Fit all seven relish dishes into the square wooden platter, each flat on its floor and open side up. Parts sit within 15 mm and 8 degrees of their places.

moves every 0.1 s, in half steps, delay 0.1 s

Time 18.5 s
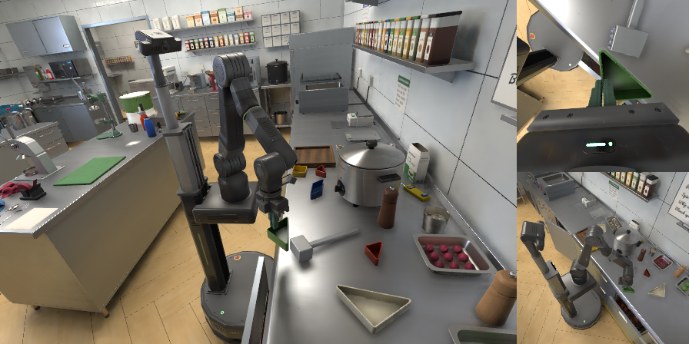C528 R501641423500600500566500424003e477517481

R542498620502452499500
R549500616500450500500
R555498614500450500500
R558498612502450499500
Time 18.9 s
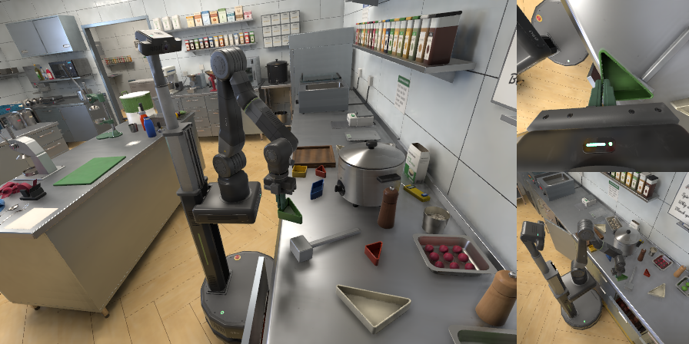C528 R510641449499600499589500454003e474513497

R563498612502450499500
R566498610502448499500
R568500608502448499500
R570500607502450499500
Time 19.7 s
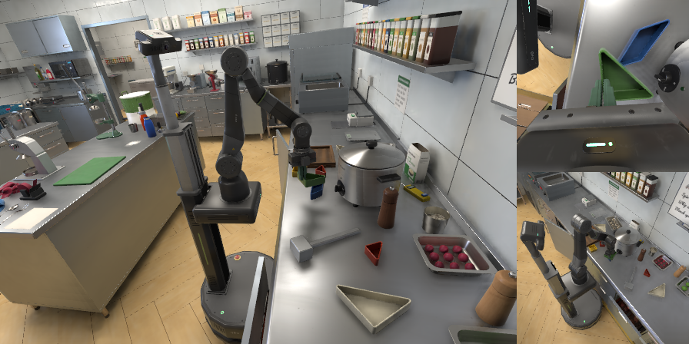C528 R539641497499600499595501531003e479513512

R574498607502450499500
R574500607502452499500
R571500606502454499500
R570498607502454499500
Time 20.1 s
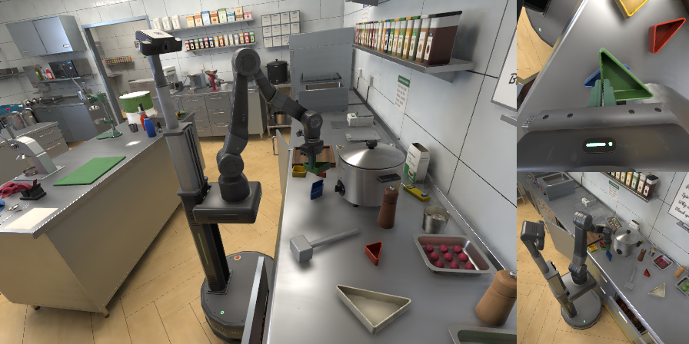C528 R554641520500600499577501564003e488516519

R569498610503456501500
R567498611502458499500
R565500611502460499500
R560500611502462499500
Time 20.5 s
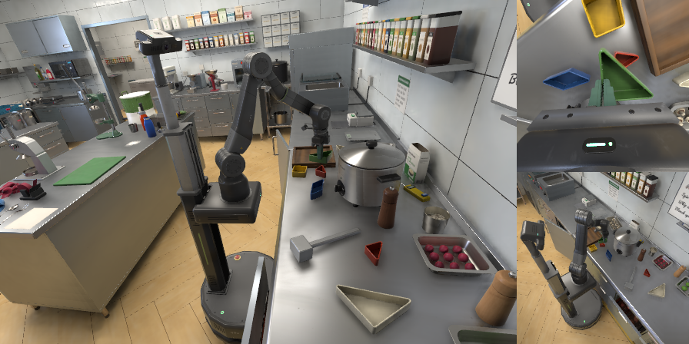C528 R569641544500600499551501586003e499521530

R557506610502466499500
R550516606502468499500
R538532587502474499500
R524542565502480499500
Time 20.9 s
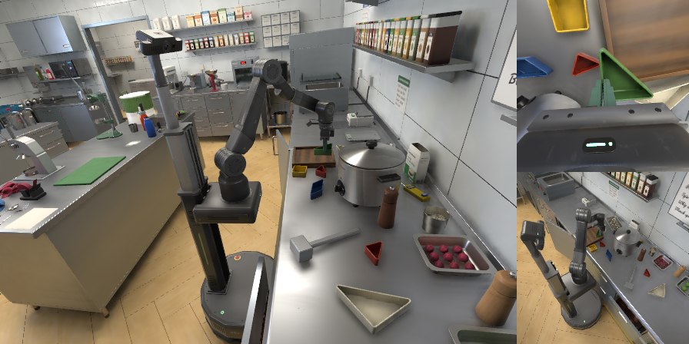C528 R580644568500600499527501596003e508529543

R514542538502486499500
R506536517502490499500
R500524504
R499510498502498499500
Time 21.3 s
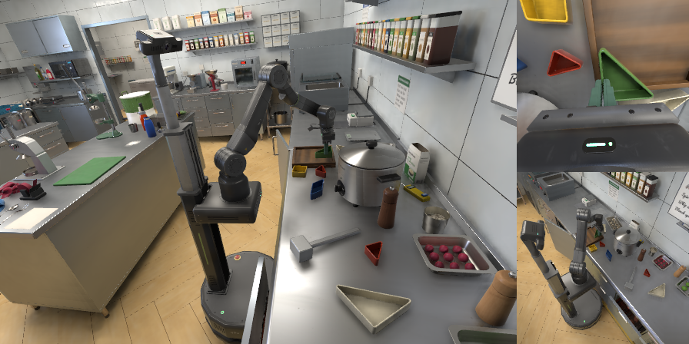C528 R583653575500600499517501599003e515536550

R499502498
hold
hold
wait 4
R497498495
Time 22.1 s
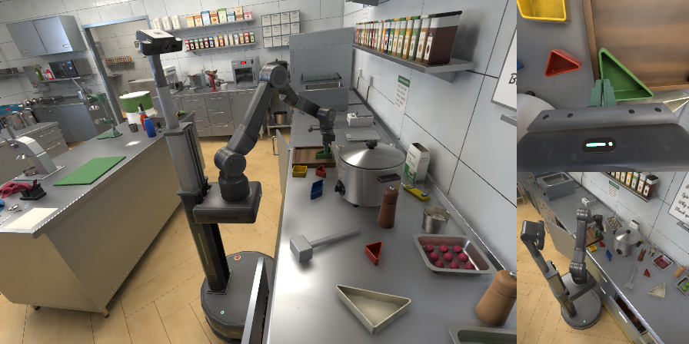C528 R583654575500600500517500599003e515537551

hold
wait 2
R496498498
R497502495
R497506495
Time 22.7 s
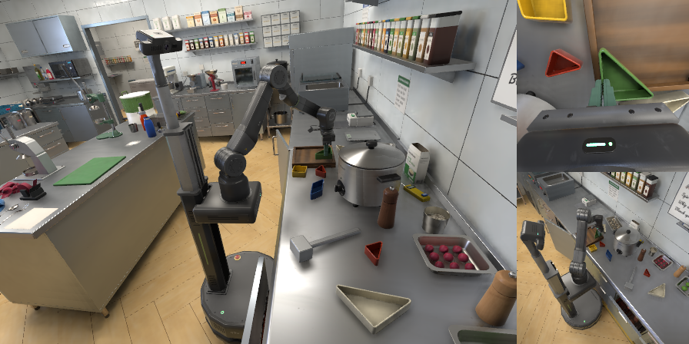C528 R583654575500600500517500599003e515537550

R497508495
R498508497
R498508497
R499508498
